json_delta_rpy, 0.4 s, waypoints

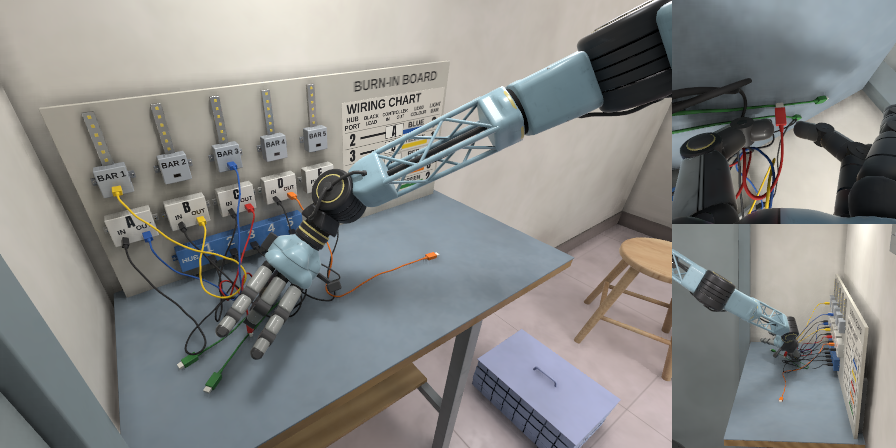R 625 434 38, -22 70 -68, -88 17 45, 23, tips 0 -24 158, 30 125 157, 0 22 160, -30 122 159. Camera 146 393 505, 83 -22 -51, -27 -96 -3

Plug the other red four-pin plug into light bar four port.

{"arm": {"position": {"x": -1.5, "y": 4.1, "z": -8.0}, "rotation": {"roll": 0.3, "pitch": 0.8, "yaw": 2.9}, "grip": 0.13, "thumb": {"thumb_x": 0.0, "thumb_y": 1.1, "thumb_z": 0.0}, "index": {"index_x": 0.0, "index_y": -0.2, "index_z": 0.6}, "middle": {"middle_x": 0.0, "middle_y": -1.8, "middle_z": -1.0}, "ring": {"ring_x": 0.0, "ring_y": 2.8, "ring_z": -2.5}}}
